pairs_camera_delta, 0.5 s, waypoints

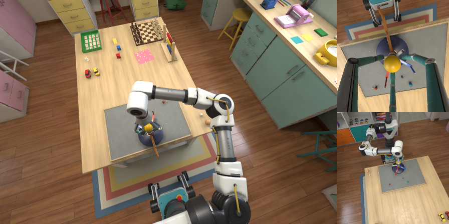R -121 93 810, 0 42 91, -91 -37 17, 60, tips 0 -36 199, 32 18 199, -32 18 199. Base. Camera 927, 0 -42 -91

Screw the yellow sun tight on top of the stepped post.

position x=+1 y=-1 z=-1 rotation rx=+0.0 ry=+0.0 rz=-0.1 grip=-10 thumb thumb_x=+0 thumb_y=+6 thumb_z=+0 index index_x=-4 index_y=-2 index_z=+0 middle middle_x=+4 middle_y=-2 middle_z=+0 | base forward=+0 left=+0 turn_left=+0.0
